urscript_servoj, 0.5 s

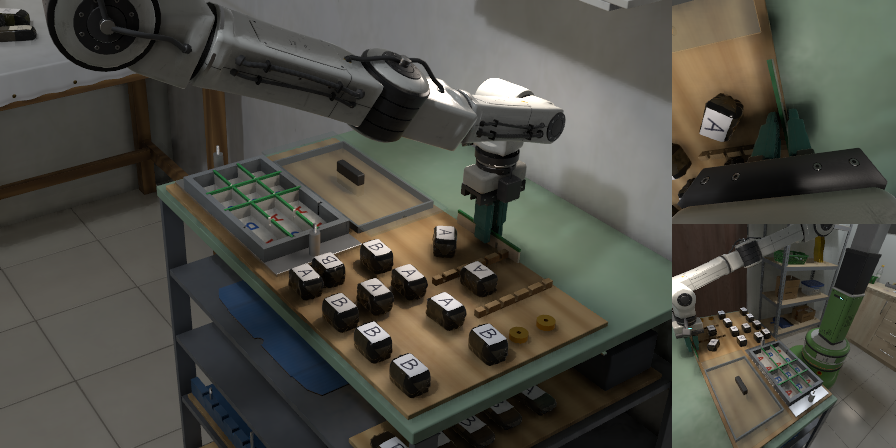R joints 11 63 -79 26 -112 71 -79, 951 89 31, 0 0 -100, 100 9 0, 16. Torso joints 494. Base. Camera 73 -993 871, 41 75 -52, 88 -47 1
servoj([0.1838, 1.1076, -1.3752, 0.4495, -1.9497, 1.2411, -1.3817])
rq_move(211)
set_torso([0.494])
set_base([0.000, 0.000, 0.0000])

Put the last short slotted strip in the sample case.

servoj([0.1835, 1.1085, -1.3750, 0.4495, -1.9494, 1.2419, -1.3817])
rq_move(255)
set_base([0.000, 0.000, 0.0001])
